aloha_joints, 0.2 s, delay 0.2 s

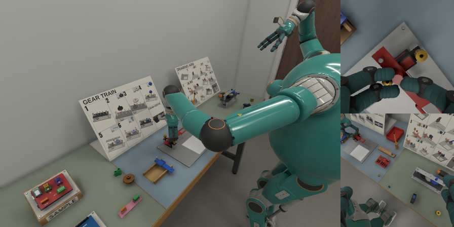R joints 66 91 13 136 -56 90 -48, 287 -199 405, 45 44 -78, 61 -79 -9, 126, tips 0 -75 146, 12 74 147, -12 74 147. L joints 50 74 -34 97 -100 93 -13, 461 398 60, -1 0 -100, 74 -68 -1, 3, tips 0 12 130, 12 -11 131, -12 -4 128. Torso joints 466. Base. Camera 30 897 589, 57 -64 -51, -76 -65 -2
[0.870, 1.287, -0.589, 1.687, -1.745, 1.631, -0.227, 0.02, 0.000, 0.012, 0.130, 0.012, -0.011, 0.131, -0.012, -0.004, 0.128, 1.147, 1.595, 0.225, 2.380, -0.983, 1.570, -0.836, 1.00, 0.000, -0.075, 0.146, 0.012, 0.074, 0.147, -0.012, 0.074, 0.147, 0.466, 0.000, 0.000, 0.000]

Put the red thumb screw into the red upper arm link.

[0.850, 1.249, -0.527, 1.669, -1.779, 1.668, 0.539, 0.10, 0.000, 0.017, 0.130, 0.012, -0.017, 0.131, -0.012, -0.010, 0.128, 1.150, 1.597, 0.228, 2.379, -0.980, 1.571, -0.835, 1.00, 0.000, -0.075, 0.146, 0.012, 0.074, 0.147, -0.012, 0.074, 0.147, 0.465, 0.000, 0.000, 0.000]
